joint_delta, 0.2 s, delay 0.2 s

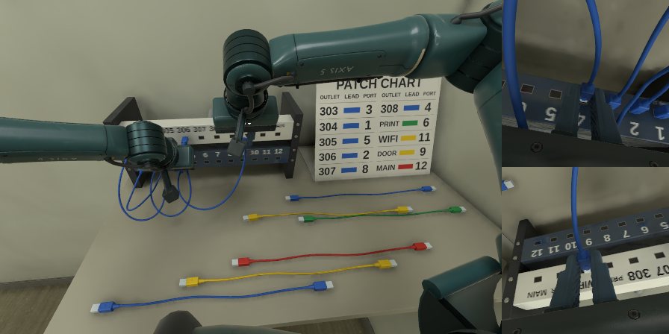R joints 117 35 -103 112 -99 83 -91, 497 -130 199, 50 -11 -86, 21 98 0, 13. L joints 108 19 -117 97 -118 53 -99, 579 28 94, 63 -13 -77, 21 98 1, 13. Torso joints 441. Base. Head -17 39. Camera 111 -25 445, 74 -23 -63, -30 -95 0

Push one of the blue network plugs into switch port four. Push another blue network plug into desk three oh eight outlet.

R499500499497500499498494 L490485503454515486470494 B500500500
